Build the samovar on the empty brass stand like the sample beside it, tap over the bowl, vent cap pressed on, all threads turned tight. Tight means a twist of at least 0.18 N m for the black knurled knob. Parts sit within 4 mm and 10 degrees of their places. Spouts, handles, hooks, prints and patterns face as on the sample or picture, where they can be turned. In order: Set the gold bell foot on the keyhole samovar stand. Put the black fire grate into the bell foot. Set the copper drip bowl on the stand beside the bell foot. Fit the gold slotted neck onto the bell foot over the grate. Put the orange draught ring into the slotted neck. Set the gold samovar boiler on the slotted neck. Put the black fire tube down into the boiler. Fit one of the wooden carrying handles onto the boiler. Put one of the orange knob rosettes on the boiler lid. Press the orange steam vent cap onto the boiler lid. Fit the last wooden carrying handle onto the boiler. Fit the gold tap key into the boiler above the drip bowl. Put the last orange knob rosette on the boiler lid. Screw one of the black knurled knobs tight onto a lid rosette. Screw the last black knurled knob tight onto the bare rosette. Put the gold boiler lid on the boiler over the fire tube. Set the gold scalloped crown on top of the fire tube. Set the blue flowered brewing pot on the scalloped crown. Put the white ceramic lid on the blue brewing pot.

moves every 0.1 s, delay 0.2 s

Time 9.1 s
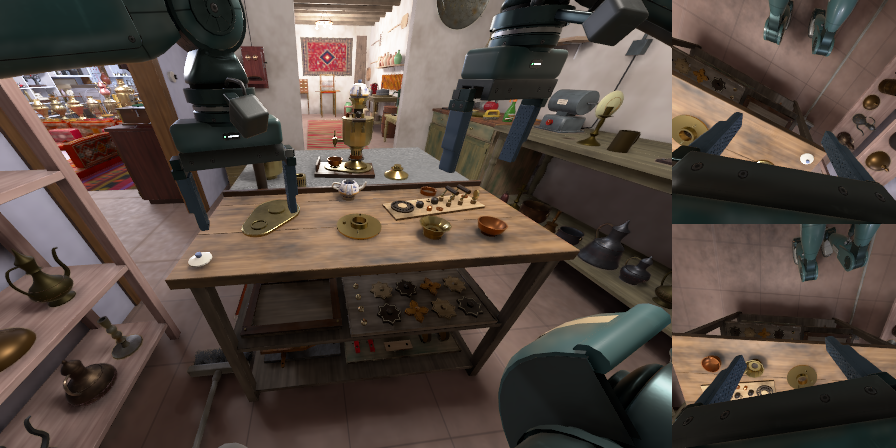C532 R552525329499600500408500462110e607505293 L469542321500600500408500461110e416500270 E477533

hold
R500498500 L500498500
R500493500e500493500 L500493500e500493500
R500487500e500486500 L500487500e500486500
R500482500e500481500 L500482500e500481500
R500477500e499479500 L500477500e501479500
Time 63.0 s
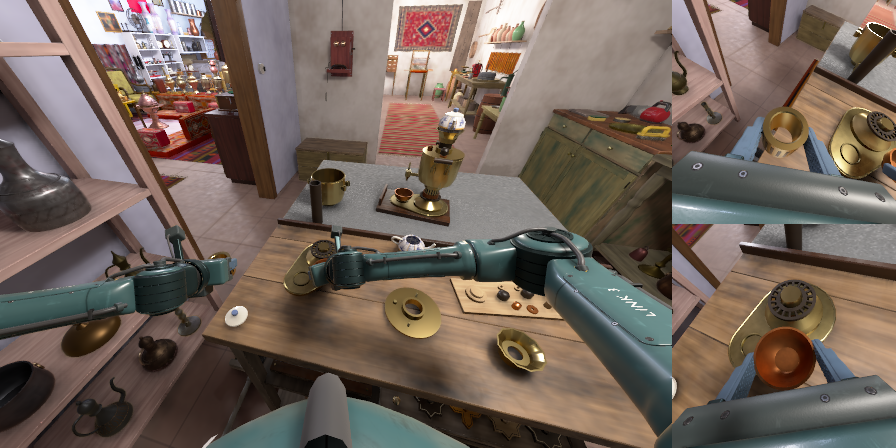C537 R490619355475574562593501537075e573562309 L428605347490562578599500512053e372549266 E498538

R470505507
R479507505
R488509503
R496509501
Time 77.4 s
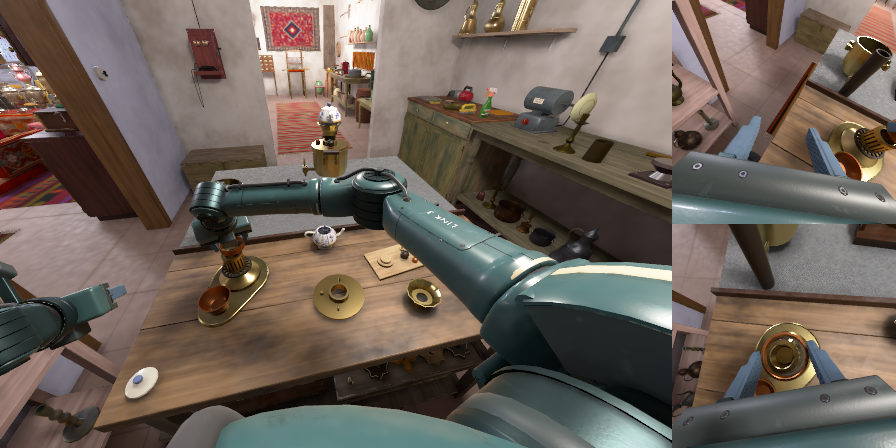C537 R428602361474587543586501551061e517549330 L383596316458562567585500553063e369547215 E473538

hold
hold
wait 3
R500503499
R500507499
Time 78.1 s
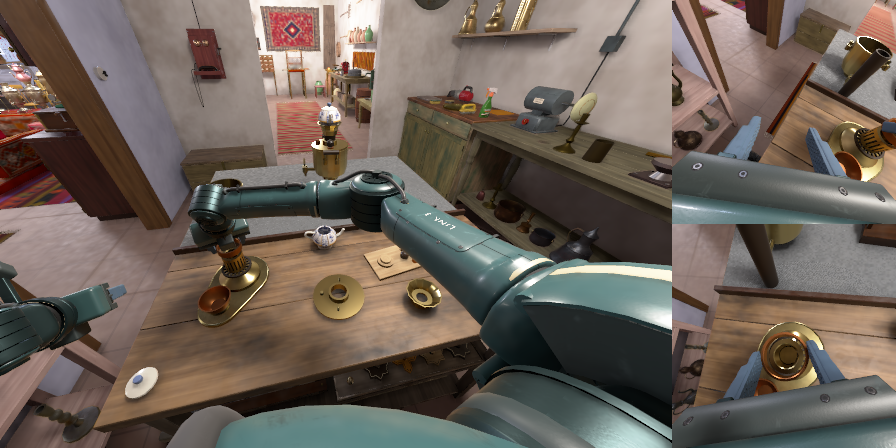C537 R428602361473586542585501552061e517549330 L383596316458561567585500553063e369547215 E473538

R500509499
R500509500
R500509500
R500507500
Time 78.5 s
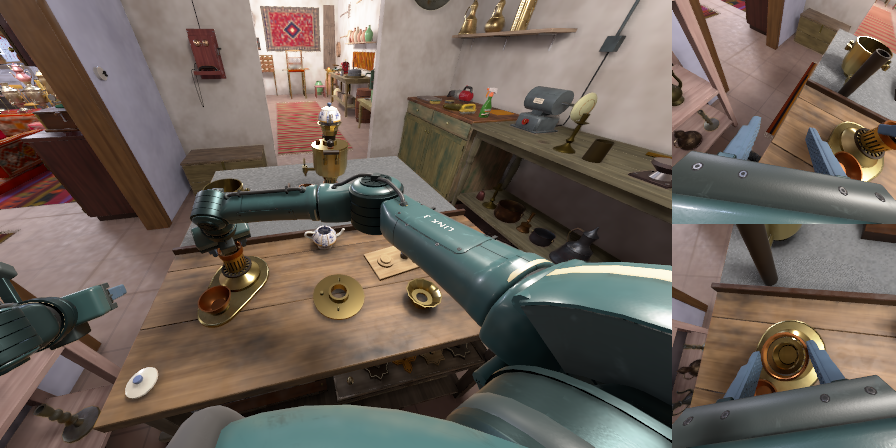C537 R428605361473586542585501552061e517551330 L383596316458561567585500553063e369547215 E473538

hold
hold
R500500499
hold
R500501500
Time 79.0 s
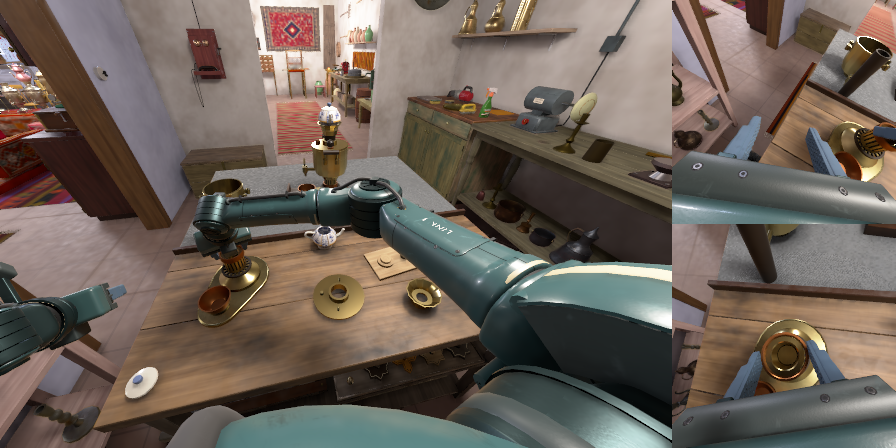C537 R428607361473586542585501552061e517552330 L383596316458561567585500553063e369547215 E473538

R500506501
R500512500
R500515500
R500514500
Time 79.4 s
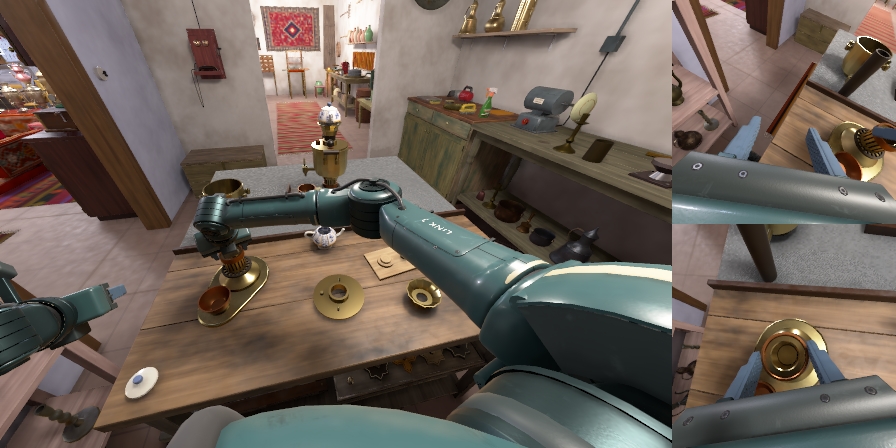C537 R428609361473586542585501552061e517553329 L383596316458561567585500553063e369547215 E473538

R500514500
R501514500
R501511500
R500507500
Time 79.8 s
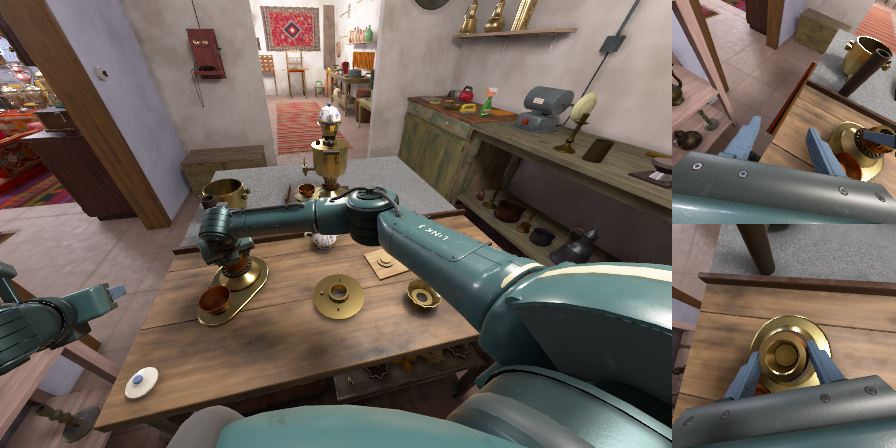C537 R428616361473586542585501552061e516557328 L383596316458561567585500553063e369547215 E473538

hold
hold
hold
R500502500500500499510
